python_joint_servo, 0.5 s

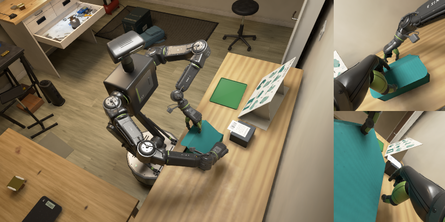R joints 82 28 -99 54 -32 51 98, 611 -90 928, 8 29 -95, 17 94 30, 30, tips 15 16 125, 15 77 126, 6 43 74, -10 41 66, -21 39 60. L joints 110 12 -113 119 45 -68 122, 447 -66 1019, 16 -23 -96, -98 7 -19, 33, tips 15 -14 125, 15 -80 125, 6 -44 74, -10 -40 66, -21 -39 60. Torso joints 448. Base. Camera 751 -705 2138, -36 49 -79, 87 47 -11
right.servo_j([1.427, 0.495, -1.734, 0.942, -0.563, 0.883, 1.715])
right.gripper.move(0.030)
right.move_thumb(0.015, 0.016, 0.125)
right.move_index(0.015, 0.077, 0.126)
right.move_middle(0.006, 0.043, 0.074)
right.move_ring(-0.010, 0.041, 0.066)
right.move_little(-0.021, 0.039, 0.060)
left.servo_j([1.919, 0.216, -1.974, 2.070, 0.792, -1.193, 2.126])
left.gripper.move(0.033)
left.move_thumb(0.015, -0.014, 0.125)
left.move_index(0.015, -0.080, 0.125)
left.move_middle(0.006, -0.044, 0.074)
left.move_ring(-0.010, -0.040, 0.066)
left.move_little(-0.021, -0.039, 0.060)
torso.move(0.448)
base.move(0.000, 0.000, 0.000)

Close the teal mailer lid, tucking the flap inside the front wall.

right.servo_j([1.404, 0.492, -1.729, 0.937, -0.548, 0.930, 1.700])
right.move_index(0.015, 0.077, 0.125)
right.move_ring(-0.010, 0.041, 0.065)
right.move_little(-0.021, 0.039, 0.059)
left.servo_j([1.894, 0.205, -2.010, 2.113, 0.640, -1.263, 2.197])
left.gripper.move(0.032)
left.move_index(0.015, -0.078, 0.125)
left.move_little(-0.021, -0.039, 0.059)
